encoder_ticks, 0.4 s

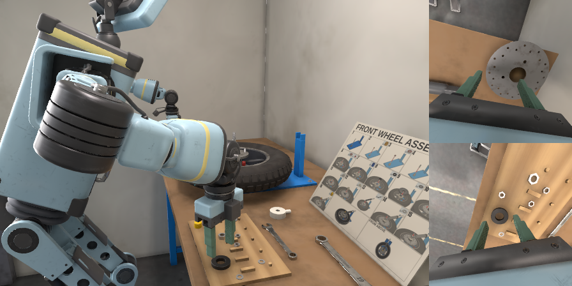R joints 102 88 -103 129 72 -70 101, 326 -400 58, 1 0 -100, 83 56 1, 54. L joints 100 94 -92 101 84 -73 7, 354 595 86, -1 6 -100, 1 100 6, 78. Torso joints 419. Base. Camera 158 -994 449, 25 94 -25, 97 -26 -2
3213,3044,879,3520,2871,1247,3193,54,3181,3123,996,3194,3008,1217,2127,78,419,0,0,2048

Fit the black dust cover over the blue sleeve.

3181,3022,863,3495,2840,1280,3203,54,3181,3123,996,3194,3008,1217,2127,78,419,0,0,2048
